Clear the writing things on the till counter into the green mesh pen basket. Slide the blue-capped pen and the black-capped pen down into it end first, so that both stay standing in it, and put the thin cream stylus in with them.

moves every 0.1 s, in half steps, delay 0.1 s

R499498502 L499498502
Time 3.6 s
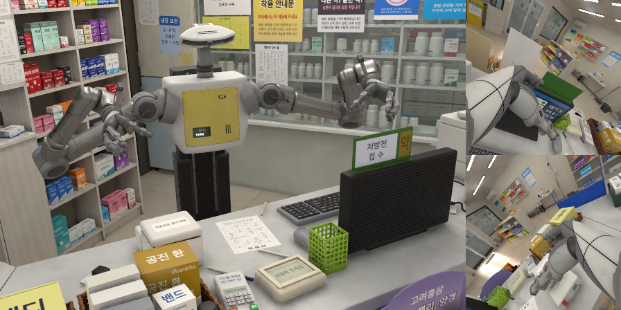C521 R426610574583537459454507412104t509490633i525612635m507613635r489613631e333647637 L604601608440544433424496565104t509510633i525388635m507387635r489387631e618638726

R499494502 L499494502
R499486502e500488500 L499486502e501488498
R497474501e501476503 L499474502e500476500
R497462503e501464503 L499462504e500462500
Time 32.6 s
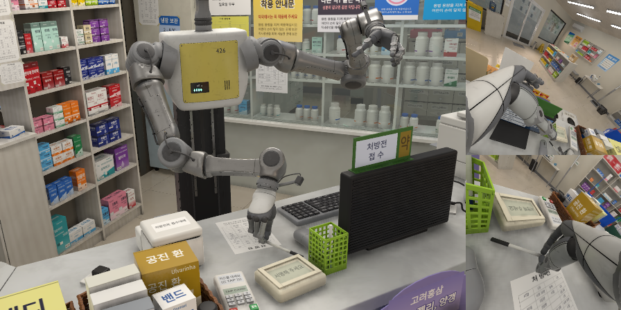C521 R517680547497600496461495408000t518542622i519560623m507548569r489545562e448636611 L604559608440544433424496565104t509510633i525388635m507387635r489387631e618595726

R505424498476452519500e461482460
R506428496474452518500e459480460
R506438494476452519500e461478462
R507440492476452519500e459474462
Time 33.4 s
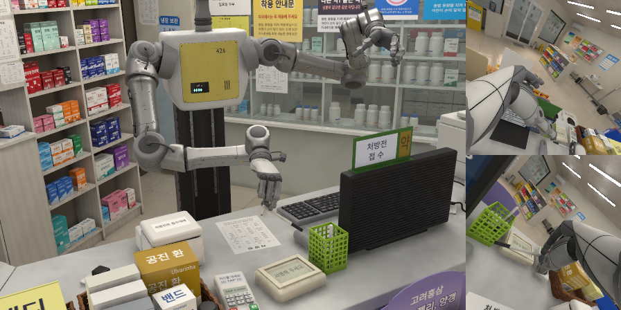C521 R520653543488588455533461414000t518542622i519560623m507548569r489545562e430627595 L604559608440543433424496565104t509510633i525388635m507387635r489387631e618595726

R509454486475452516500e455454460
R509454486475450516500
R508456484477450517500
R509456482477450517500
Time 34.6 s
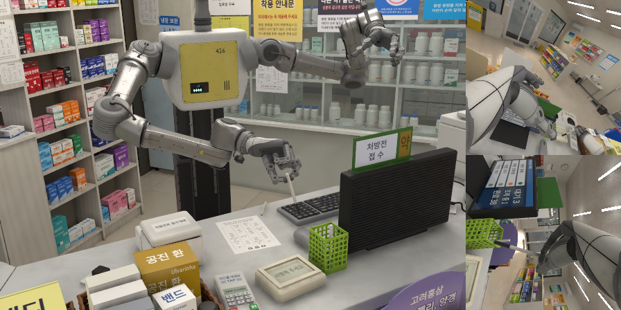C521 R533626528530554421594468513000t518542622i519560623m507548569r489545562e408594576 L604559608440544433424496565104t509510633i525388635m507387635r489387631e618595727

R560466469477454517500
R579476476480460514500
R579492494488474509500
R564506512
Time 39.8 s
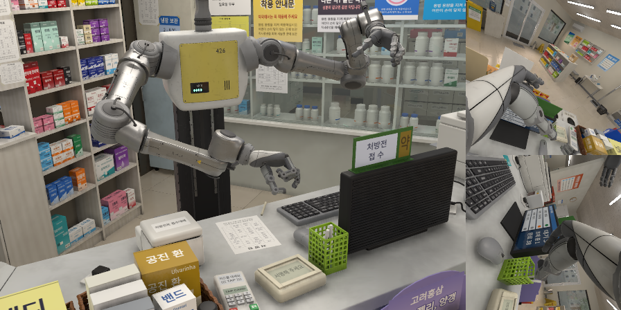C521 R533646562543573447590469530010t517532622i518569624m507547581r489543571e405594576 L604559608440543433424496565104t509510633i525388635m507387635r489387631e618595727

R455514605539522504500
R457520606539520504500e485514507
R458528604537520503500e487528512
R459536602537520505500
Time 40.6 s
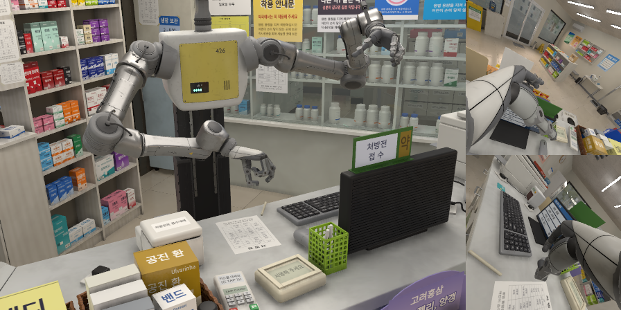C521 R518661602529593478594468489010t517532622i518569624m507547581r489543571e398608583 L604559608440544433424496565104t509510633i525388635m507387635r489387631e618595727

R482576543
R491560524
R495534509500500500500
hold
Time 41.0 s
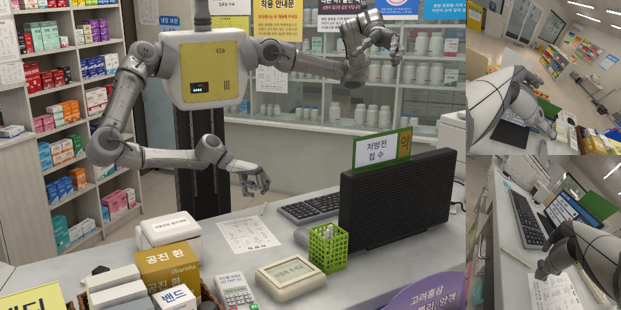C521 R515675610527595484594470483010t517532622i518569624m507547581r489543571e396621592 L604559608440544433424496565104t509510633i525388635m507387635r489387631e618595726

hold
hold
hold
R511510493508500513500
R521524489516500527500
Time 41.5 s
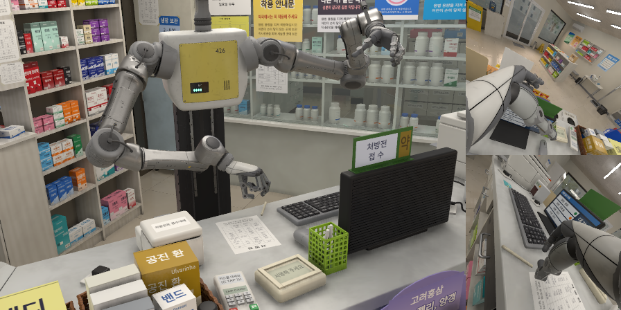C521 R515676610526595485594471483010t517532622i518569624m507547581r489543571e395622592 L604559608440544433424496565104t509510633i525388635m507387635r489387631e618595726

R521532489519500535500
R513536492519502535500e578442456
R504540495515502524500e558466476
R500544500508500513500
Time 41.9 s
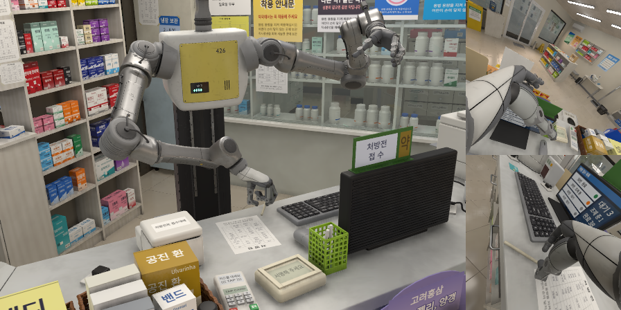C521 R519684608504600498598496480010t517532622i518569624m507547581r489543571e410612584 L605559607440544433424496565104t509510633i525388635m507387635r489387631e618595726

R497538503
R496524501
R497512501
hold
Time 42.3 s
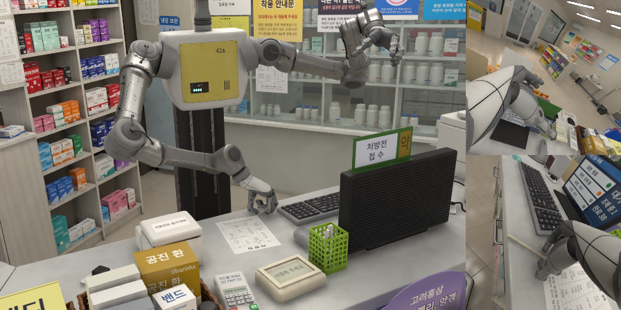C521 R518691608500600500598500480010t517532622i518569624m507547581r489543571e414613584 L604559608440544433424496565104t509510633i525388635m507387635r489387631e618595727

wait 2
Ri499501501
R497500501i499502501
R497502501t500502500i499499501
Rt501505500i501496500
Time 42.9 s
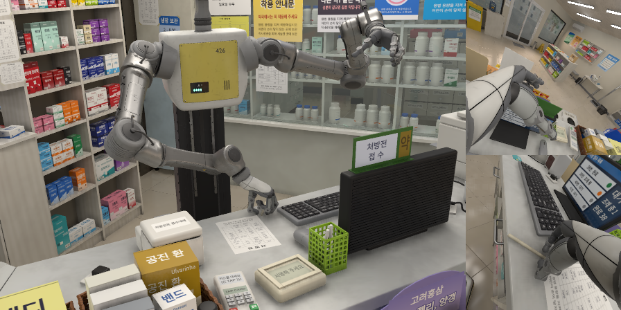C521 R518691609500600500598500480010t517532622i518568623m507547581r489543571e414614584 L604559608440544433424496565104t509510633i525388635m507387635r489387631e618595727

hold
Rt501505500i501495500
Rt501505500i500496501
Rt501505500i500496501
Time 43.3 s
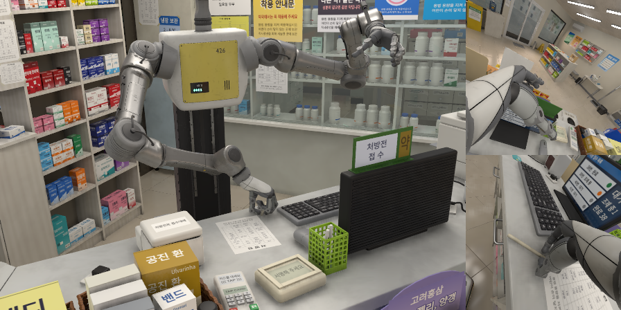C521 R518691608500600500598500480001t518538622i519563623m507547580r489543571e414614584 L604559608440544433424496565104t509510633i525388635m507387635r489387631e618595726

Rt501505500i500496501
R496502501t501505500i500495500
Rt500501500i499500500
R496504501t500502499i500498499m500500499r500500499
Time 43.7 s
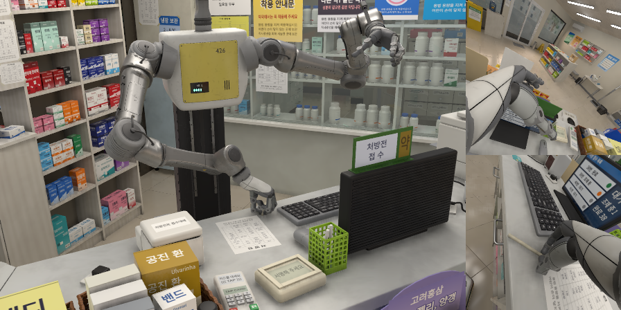C521 R518691608500600500598500480000t518542623i519561624m507547580r489543571e414614584 L604559608440544433424496565104t509510633i525388635m507387635r489387631e618595726

Rt500504498i501496498m500500496r500500497
hold
Rt500505498m500500496r500500497
Rt500504499m500500497r500500497
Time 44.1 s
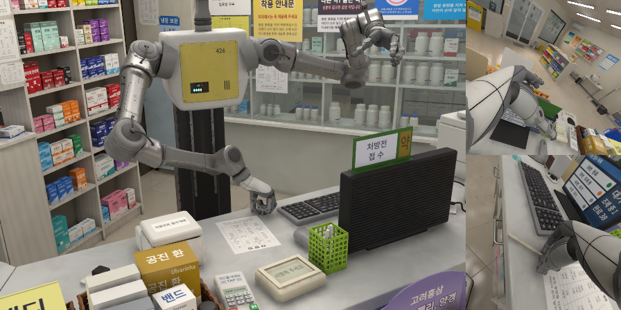C521 R518692608500600500598500480000t518542622i519560623m507547577r489543569e414614584 L604559608440544433424496565104t509510633i525388635m507387635r489387631e618595726

Rm500500497r500500497
R497500501m500500497r500500497
R497494501
R497486501m500500497r500501498
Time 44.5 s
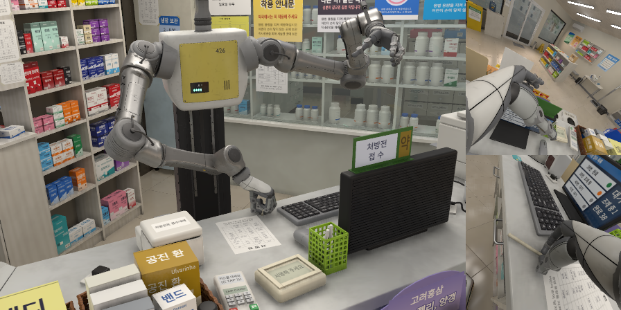C521 R518691608500600500598500480000t518542622i519560623m507547573r490543565e414614584 L604559608440544433424496565104t509510633i525388635m507387635r489387631e618595726

R497478501t500505498m500500497r500501498
R497472501
R498454499496498499500t500505498i500496498m500501499r500501499
R499432496491496497500
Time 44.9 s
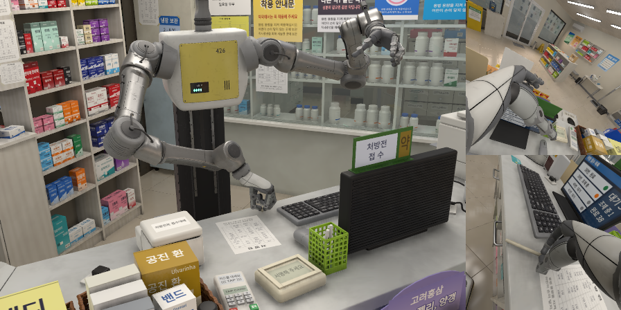C521 R518685608500600499598500481000t518543622i519560623m507548570r489544563e414610582 L604559608440544433424496565104t509510633i525388635m507387635r489387631e618595727

R505406485481490493500e505438470
R511390476469482491500e509424465
R516386461460476488500e507422469
R520394452454474486500e501430475
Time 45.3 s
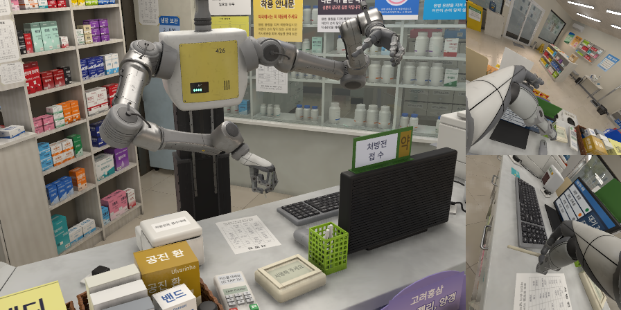C521 R520667604506598484599492490000t518543622i519560623m507548570r489545562e414600578 L604559608440544433424496565104t509510633i525388635m507387635r489387631e618595727

R521406442452472485500
R523418436450472484500
R526428429450472484500
R528438427450472484500e488470493
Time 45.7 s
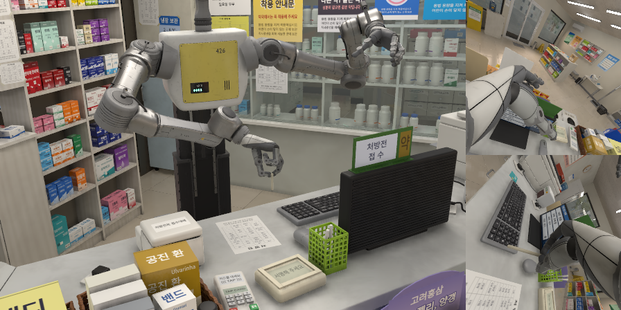C521 R526647590523586454597482515000t518543622i519560623m507548570r489545562e413588574 L604559608440543433424496565104t509510633i525388635m507387635r489387631e618595726

R531444422450472484500
R532450418450472484500
R533454410451472482500
R535460402451470482500
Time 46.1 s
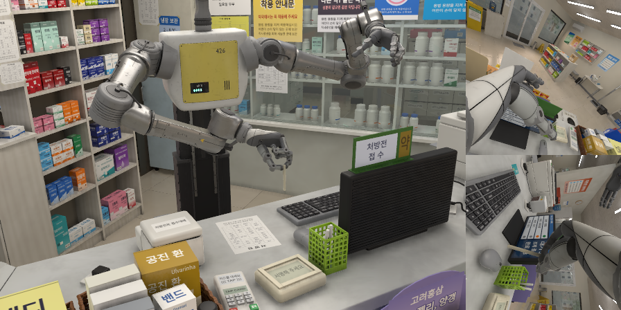C521 R534635572543562434590482541000t518543622i519560623m507548570r489545562e410583573 L604559608440544433424496565104t509510633i525388635m507387635r489387631e618595727

R540466395453472483500
R544472390457476484500
R544484384466482488500
R542496385477488492500
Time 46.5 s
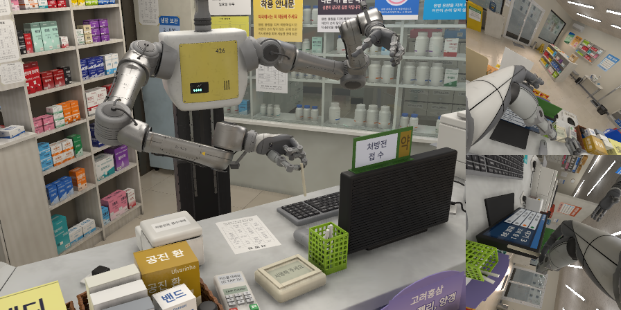C521 R546627546562531428577490563000t518543622i519560623m507548570r489545562e411604579 L604559608440544433424496565104t509510633i525388635m507387635r489387631e618595727

R534508406489494496500
R526514435495498496500
R514508467
hold
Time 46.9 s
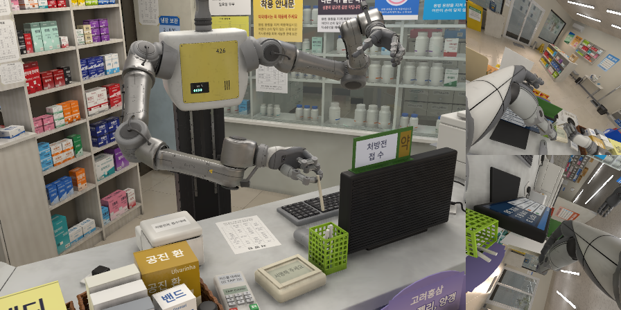C521 R552630531565526429575492566000t518543622i519560623m507548570r489545562e423616586 L605559607440544433424496565104t509510633i525388635m507387635r489387631e618595727

R497496501
hold
R497500503502502501500
R493508508505502504500
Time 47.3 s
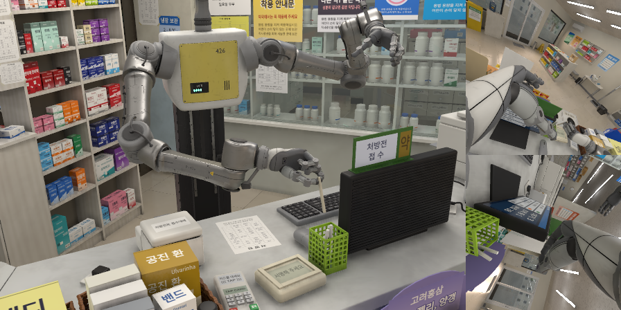C521 R552629531565526429575492566000t518543622i519560623m507548570r489545562e423616586 L604559608440544433424496565104t509510633i525388635m507387635r489387631e618595727

R487522512508500507500
R494548506513498511500
R502568494516500514500
R507578492515500512500
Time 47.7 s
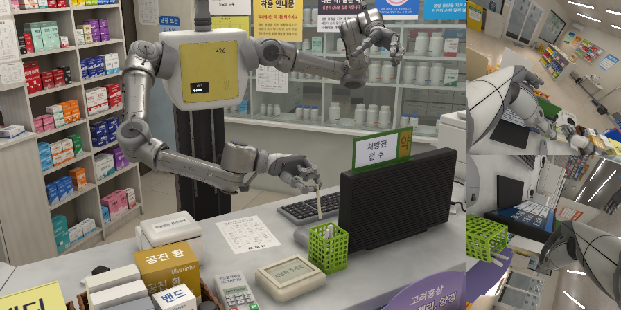C521 R551637532563535431575492565000t518543622i519560623m507548570r489545562e422614585 L604559608440544433424496565104t509510633i525388635m507387635r489387631e618595727

R505580498510500508500
R500578500
R495570502
R495552502
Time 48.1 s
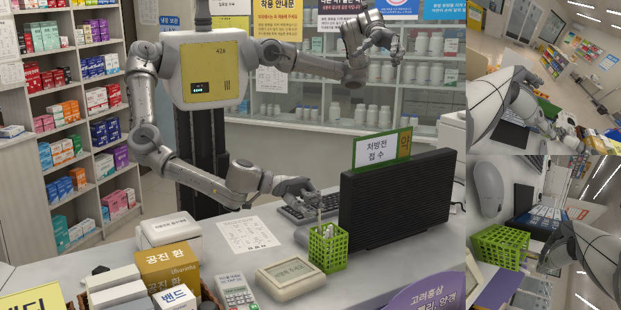C521 R552656531561542433576492565000t518543622i519560623m507548570r489545562e430622591 L604559608440544433424496565104t509510633i525388635m507387635r489387631e618595727

R497534503t500504499i501497499
R499516502t500501500i500499500
R497504501t500499500i500501500
hold
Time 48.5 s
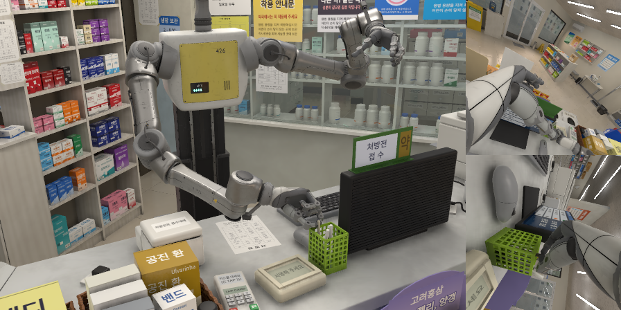C521 R552661531561542433576492565000t518543623i519561624m507548570r489545562e432625593 L604559608440544433424496565104t509510633i525388635m507387635r489387631e618595727

Rt500498500i500501500
Rt500497500i500502500m500500502r500500501
Rt499494500i499505500m500498504r500499505
Ri499504500m500500506r500499506
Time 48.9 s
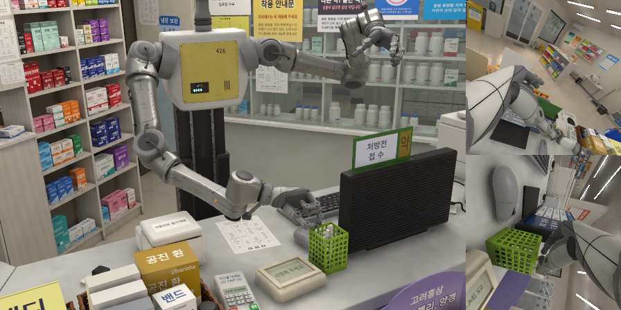C521 R552661531561542433576492564000t518540622i519562623m507548571r489545563e432624593 L604559608440544433424496565104t509510633i525388635m507387635r489387631e618595727

Rm500500506r500499506
Rm500500505r500499504
Rt500499500m500499504
Rm500500502r500500502
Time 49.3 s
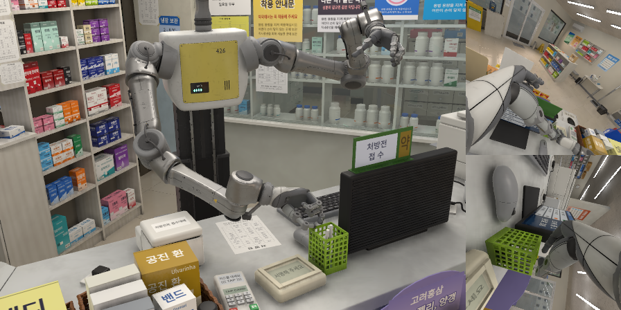C521 R552661531561542433576492564004t517536622i518566624m507547578r490543570e432624593 L604559608440544433424496565104t509510633i525388635m507387635r489387631e618595727

Rm500500502
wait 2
R483474513t500497500i500503500
R468448524
R451430529503500503500
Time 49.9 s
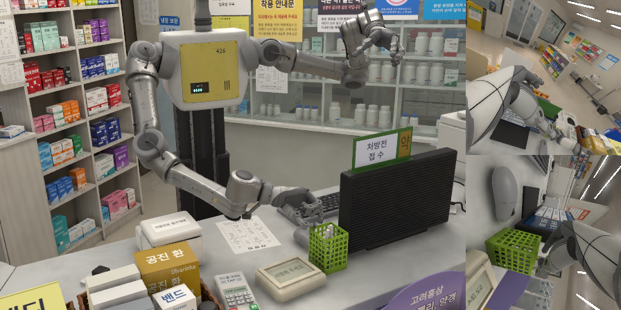C521 R551660532561542433576492564005t517535622i518566624m507547580r490543571e430624592 L605559608440544433424496565104t509510633i525388635m507387635r489387631e618595727

R440424529508498507500
R432422529513498511500t499496500i499504500
R431424526518498515500t499492500i499507500
R428428523519500518500t498490500i498510500
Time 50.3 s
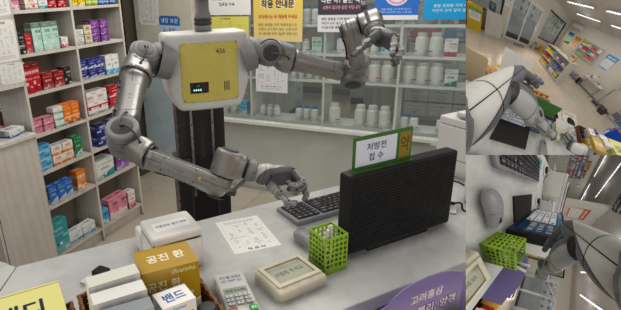C521 R540645538559548435577493564010t517532622i518570624m507547580r490543571e412607581 L604559608440544433424496565104t509510633i525388635m507387635r489387631e618595727

R425430520517500517500t499491500i499509500
R430436517515498512500t499494500
R440446514512498509500
R462470510
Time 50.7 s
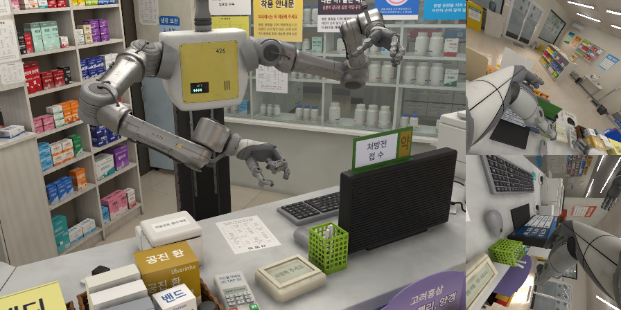C521 R525632542553561441577494563026t515522622i517580624m507547580r490543571e399580573 L604559608440543433424496565104t509510633i525388635m507387635r489387631e618595727

R486488503503500503500
hold
R500496500
hold
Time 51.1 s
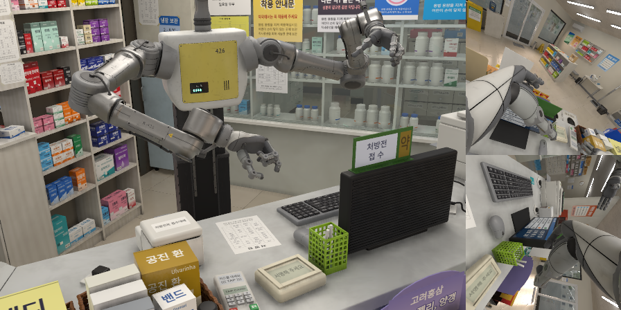C521 R521628543552564443577494563028t515520622i517581624m507547580r490543571e396574573 L604559608440544433424496565104t509510633i525388635m507387635r489387631e618595727

hold
hold
hold
hold
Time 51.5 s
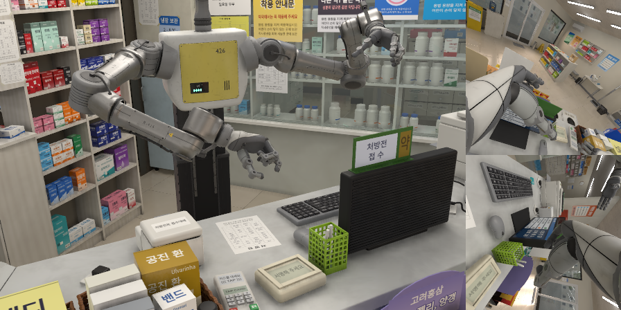C521 R521628543552564443577494563028t515520622i517581624m507547580r490543571e396573573 L604559608440544433424496565104t509510633i525388635m507387635r489387631e618595727

hold
hold
hold
hold
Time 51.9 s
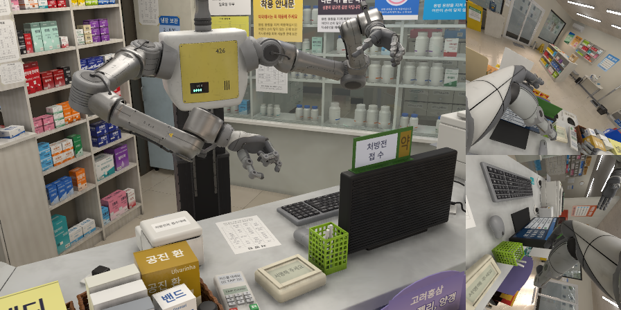C521 R521628543552564443577494563028t515520622i517581624m507547580r490543571e396574573 L604559608440544433424496565104t509510633i525388635m507387635r489387631e618595727

hold
hold
hold
hold
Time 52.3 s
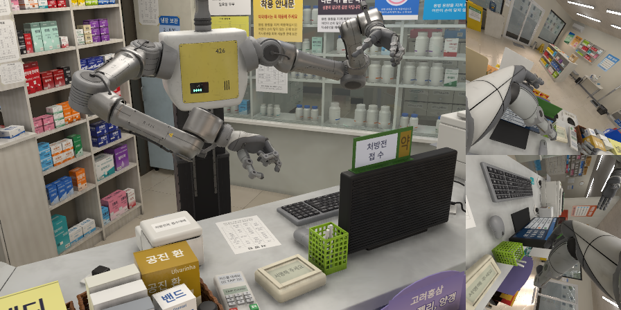C521 R521628543552564443577494563028t515520622i517581624m507547580r490543571e396574573 L604559608440544433424496565104t509510633i525388635m507387635r489387631e618595727

done
